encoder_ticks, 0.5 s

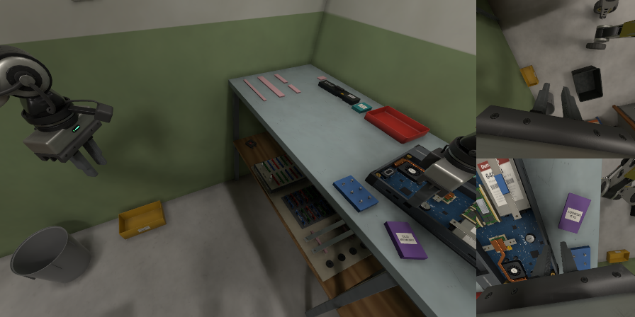R joints 46 87 -55 113 -95 83 0, 346 -412 930, 0 0 -100, -43 90 0, 20. L joints 81 66 -79 107 -93 93 -57, 420 309 978, 1 -1 -100, -99 15 -1, 24. Torso joints 434. Base. Camera 120 -2 1308, 69 -2 -72, -3 -100 0
2576,3040,1424,3339,963,2992,2053,20,2972,2795,1144,3270,993,3103,1396,24,434,0,0,2048

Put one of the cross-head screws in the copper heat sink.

2631,2864,1389,3298,882,3061,2198,20,2970,2795,1143,3270,992,3101,1396,24,435,0,0,2048
